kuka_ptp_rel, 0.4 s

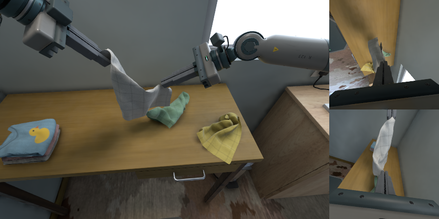R joints 92 52 -93 119 -64 33 -46, 555 -44 1070, 11 85 -52, 97 1 23, 2. L joints 129 51 -107 126 -72 55 -16, 528 123 1181, 32 -48 -82, 95 8 31, 2. Torso joints 696. Base. Head -5 49. Camera 133 -6 1419, 65 -5 -75, -8 -100 0

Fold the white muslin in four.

R: PTP_REL {A1 -9.21, A2 -1.17, A3 2.94, A4 -2.66, A5 5.96, A6 -3.00, A7 -5.29}
R: GRIP(1.4)
L: PTP_REL {A1 5.01, A2 -4.49, A3 0.63, A4 -1.48, A5 0.15, A6 5.34, A7 2.74}
L: GRIP(0.0)
SET_torso({t1 0.9})
